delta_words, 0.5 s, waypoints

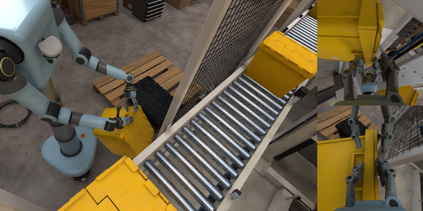R 9 1141 695, 48 62 62, 87 -44 -22, 37. L 19 1121 750, 18 71 -68, 85 -47 -25, 56. Camera 2077, 15 80 58, 98 -19 0

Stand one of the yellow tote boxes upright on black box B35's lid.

R left 1 up 4 tipaway 0 close 37 L left 1 away 1 tipaway 0
